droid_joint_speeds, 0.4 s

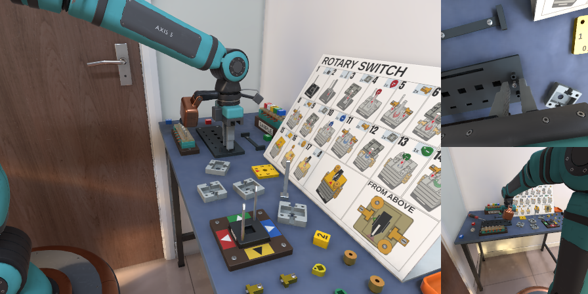R joints -17 5 110 0 65 -170, 645 182 815, 0 0 -100, 13 -99 0, 18. Camera 488 -516 1119, 17 90 -40, 98 -19 0

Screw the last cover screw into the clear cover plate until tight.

[0.00, 0.00, 0.00, 0.00, 0.00, 0.00, 1.00]
